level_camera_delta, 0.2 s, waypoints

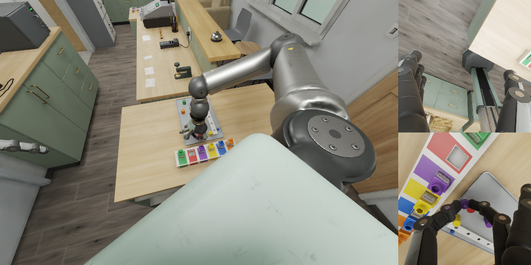R -10 608 363, -5 100 2, -85 -5 52, 8, tips 0 -13 144, 23 90 139, 0 12 146, -23 90 139. L -480 323 108, 0 100 0, 79 0 62, 126, tips 0 76 145, 23 -74 147, 0 -74 147, -23 -74 147. Base. Head -38 57. Camera 1576, 0 84 54, 100 0 0

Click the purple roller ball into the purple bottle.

R528484454499527499492t500530482i500497502m500456467r500495502 L500500500500500500500 B500500500
